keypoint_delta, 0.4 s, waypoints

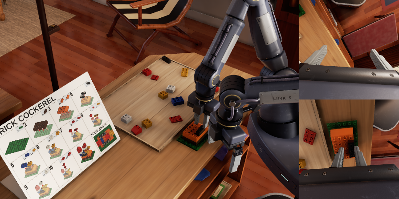R 205 998 1073, 0 100 0, 79 0 -61, 26. L 215 816 750, 0 100 0, 38 0 -92, 110. Base. Camera 1084, 1 64 77, 100 -1 0

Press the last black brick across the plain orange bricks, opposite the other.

R472493633496500508505500494 L500500500499501500499500500 B500500500
